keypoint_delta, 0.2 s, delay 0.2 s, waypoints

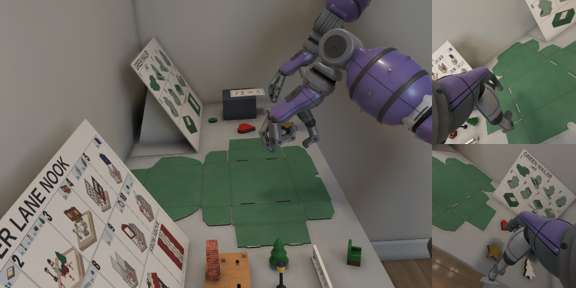R 205 387 1195, 2 100 1, -100 2 -1, 96, tips 15 -12 123, 21 106 124, 4 106 125, -13 107 122. L 128 367 792, 5 100 0, 100 -5 1, 36, tips 16 -12 113, 15 -82 116, 6 -44 75, -10 -40 66. Base. Camera 1273, -3 40 92, 100 7 0

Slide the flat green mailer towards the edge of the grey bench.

R435520455494504500494498499t500500500 L434554438501497500526501500t500489493i501511491m500500498r500500498 B500500500
